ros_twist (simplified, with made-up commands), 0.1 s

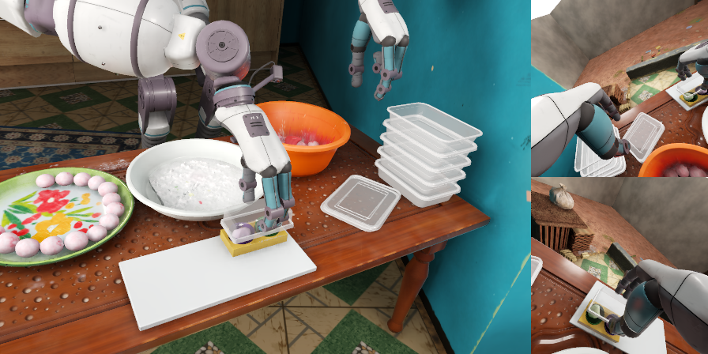R 810 -130 97, 1 0 -100, 100 -1 1, 53, tips 21 22 153, 34 96 155, 9 96 155. L 712 155 247, -1 0 -100, -100 0 1, 28, tips 21 -25 153, 22 -91 155, 9 -54 93. Camera 1280 -424 504, -71 46 -53, 49 87 9

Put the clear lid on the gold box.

right_twist: {linear: {x: -0.025, y: 0.003, z: -0.003}, angular: {x: 0.00, y: 0.00, z: 0.00}}
right_gripper: {position: 0.050}
right_thumb: {thumb_x: 0.000, thumb_y: 0.000, thumb_z: 0.000}
right_index: {index_x: 0.000, index_y: 0.000, index_z: 0.000}
right_middle: {middle_x: 0.000, middle_y: 0.000, middle_z: 0.000}
left_twist: {linear: {x: 0.000, y: 0.000, z: 0.000}, angular: {x: 0.00, y: 0.00, z: 0.00}}
left_gripper: {position: 0.028}
left_thumb: {thumb_x: 0.000, thumb_y: 0.000, thumb_z: 0.000}
left_index: {index_x: 0.000, index_y: 0.000, index_z: 0.000}
left_middle: {middle_x: 0.000, middle_y: 0.000, middle_z: 0.000}
